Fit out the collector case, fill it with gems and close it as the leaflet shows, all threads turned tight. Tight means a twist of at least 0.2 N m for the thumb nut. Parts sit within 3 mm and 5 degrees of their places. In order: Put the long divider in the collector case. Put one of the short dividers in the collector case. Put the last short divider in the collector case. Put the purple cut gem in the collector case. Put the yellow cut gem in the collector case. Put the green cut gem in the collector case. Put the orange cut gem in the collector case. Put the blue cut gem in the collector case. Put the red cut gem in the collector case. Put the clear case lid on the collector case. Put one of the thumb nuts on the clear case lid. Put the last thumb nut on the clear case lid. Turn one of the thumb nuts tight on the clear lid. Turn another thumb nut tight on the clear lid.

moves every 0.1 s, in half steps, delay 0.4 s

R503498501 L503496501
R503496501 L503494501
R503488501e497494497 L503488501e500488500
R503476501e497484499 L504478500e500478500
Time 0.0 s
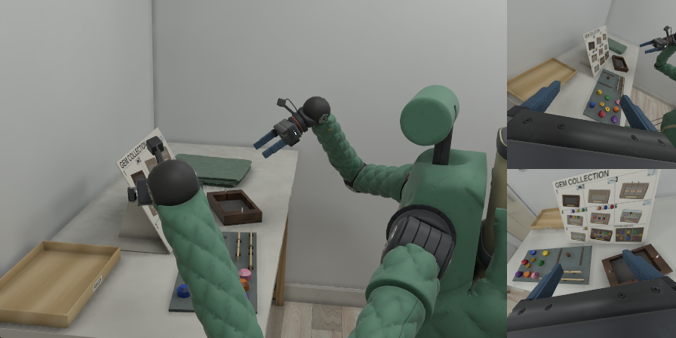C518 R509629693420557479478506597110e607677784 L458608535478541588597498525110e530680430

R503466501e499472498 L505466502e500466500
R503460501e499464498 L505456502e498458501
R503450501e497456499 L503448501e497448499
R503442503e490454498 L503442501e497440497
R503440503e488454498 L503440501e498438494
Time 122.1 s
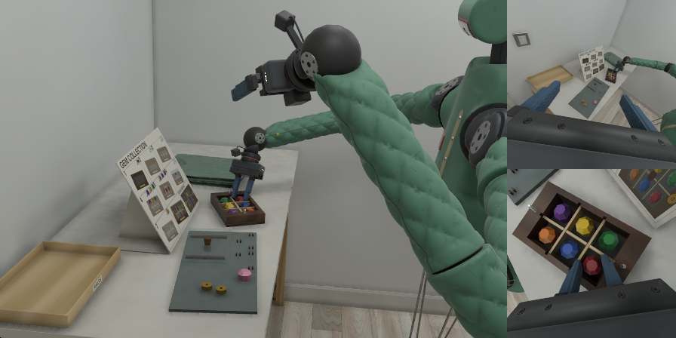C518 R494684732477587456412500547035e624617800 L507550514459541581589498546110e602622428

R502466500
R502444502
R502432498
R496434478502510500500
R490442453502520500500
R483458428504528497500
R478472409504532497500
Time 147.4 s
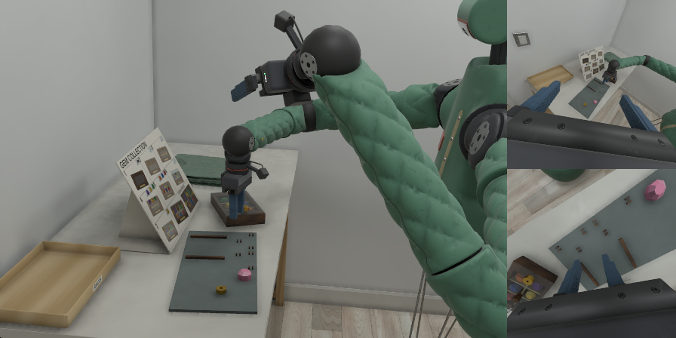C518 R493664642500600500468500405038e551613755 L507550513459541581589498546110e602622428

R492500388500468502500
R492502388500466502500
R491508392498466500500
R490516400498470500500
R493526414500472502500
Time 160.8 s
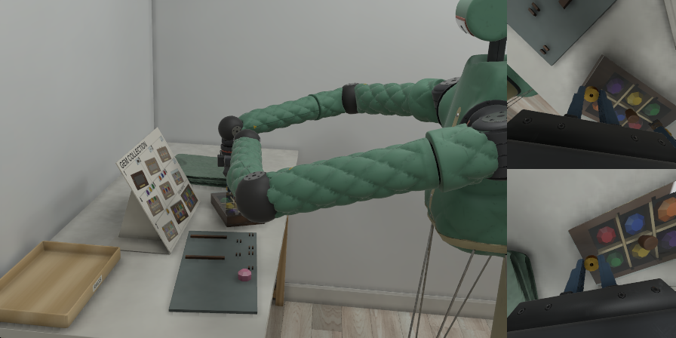C518 R485678741500600500512500401024e599603794 L499678695500600500441500581024e511620568

R502498500500560500500
R502498500502588500500
R502498500502604500500 L502496498500504500500
R502498500500614500500 L502496498502524500500
R502498500500618500500e486508492 L502496498502552500500
R502498500502618500500 L502496498500580500500
R502498498500616500500 L502496498500596500500
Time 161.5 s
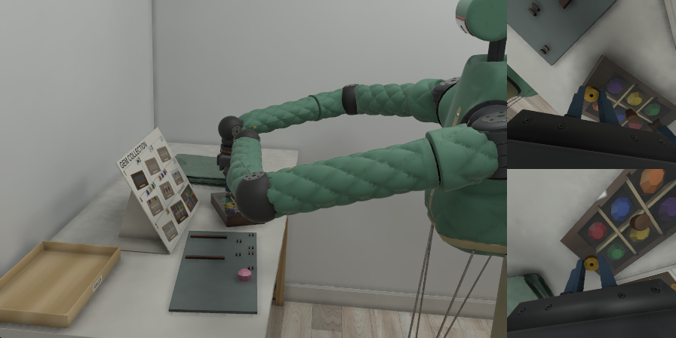C518 R485678741500600500467500406024e599604794 L499678695500600500441500581024e511620569

R502498500500616500500 L504496497500604500500
R502498500500616498500 L504496497500608500500
R502498500500618498500 L504496497500610500500
R502498498500618498500 L504496497500608500500
R502498498502616498500e488512492 L503496495500606498500
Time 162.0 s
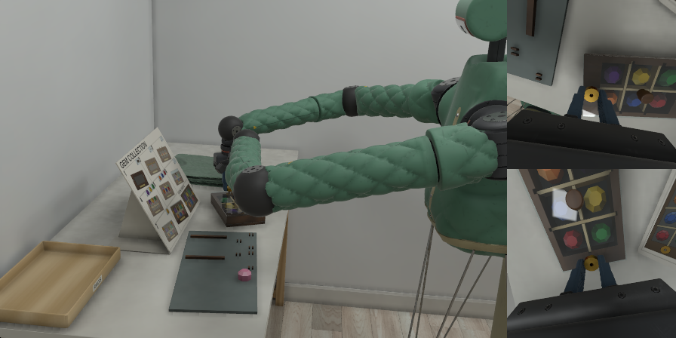C518 R485678741500600500400500491024e599606794 L499678695500600500507500600024e509615569

R504498497500616498500 L503496495500608498500
R504498499500616498500 L501496496500608500500
R502498500500616498500 L502496498500608500500
R502498500500618498500 L502496498500608498500
R502498498500618498500e488512492 L504496497500608498500
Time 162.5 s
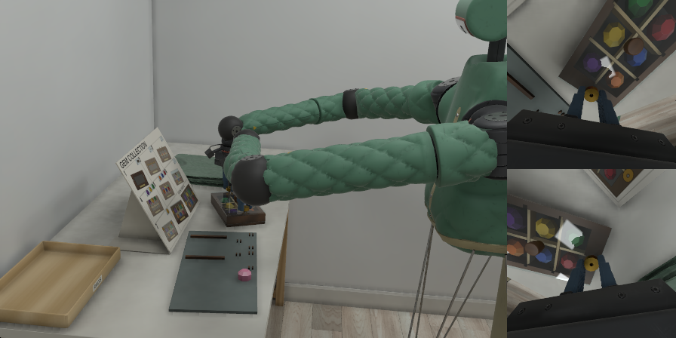C518 R485679741500600499442501582024e600608794 L499678695500600500586500550024e508608569

R502498498500618500500 L502496498500610500500
R502498498500614500500 L501498496500608500500
R502498498500614498500 L502498498498606500500
R502498498500616498500 L502498498498606500500
R502498498500618500500 L502498498500608498500
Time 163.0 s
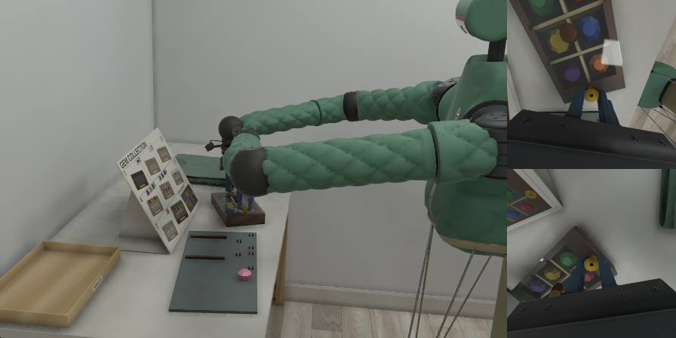C518 R485679741500600499542501591024e600610793 L499678695500600500590500457024e507604570

R502498498500616500500e490514492 L502498498500608498500
R502498498500616500500 L502498498500610500500
R502498498500614500500 L502498498500608500500
R502498498500596500500 L502498498498606500500
R502498498500576500500 L502498498498608500500
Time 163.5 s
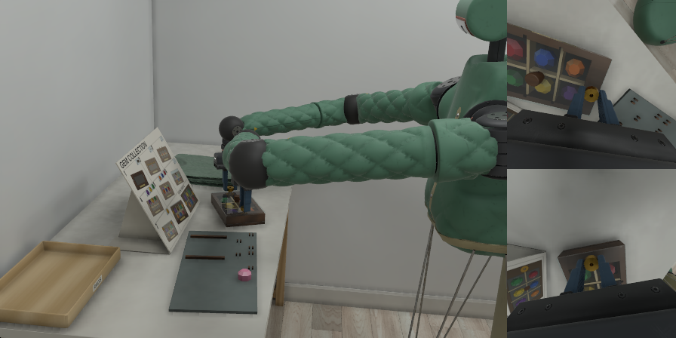C518 R485679741499600500598501521024e601613793 L499678695500600500527500404024e507600570

R500498498500544500500 L502498500500606500500
L502498500500604500500
L502498500500592500500
L502498500500570500500
L502498500500540500500
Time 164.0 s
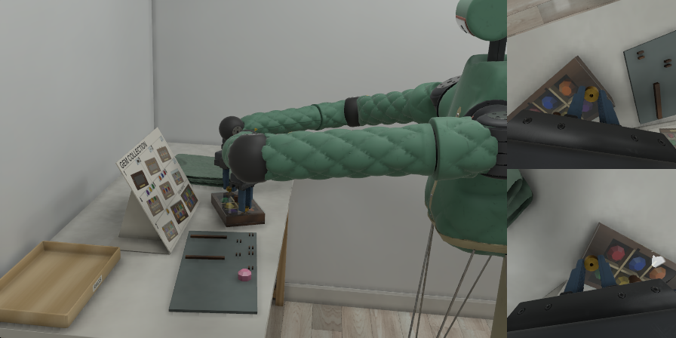C518 R485679741499600500579501439024e601615792 L499679695499600500429499430024e506596571

hold
hold
hold
R502498498500500500510 L502496500500500500510
hold
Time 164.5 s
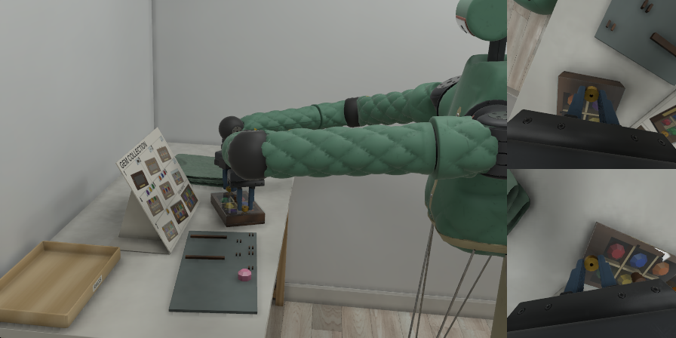C518 R485679741499600500578501438024e601615792 L499679695499600500403499475024e506595571

hold
hold
L504496497500484500500
L503496495500458500500
R504496497500484500500 L502498498500428500500
R502496498500458500500 L502498498500402500500
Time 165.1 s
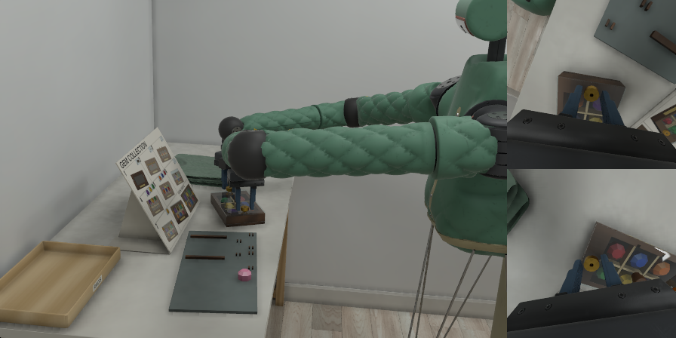C518 R485679741499600500578501438034e601616792 L499679695499600500403500476034e506595571

R502496498500428500500e487494496 L502498498500390500500
R502496498500404500500 L502496498500386500500
R502496498502390500500 L502496498502384500500
R502496498502384500500 L502496498502382502500
R502496498500384500500 L502498498500384500500
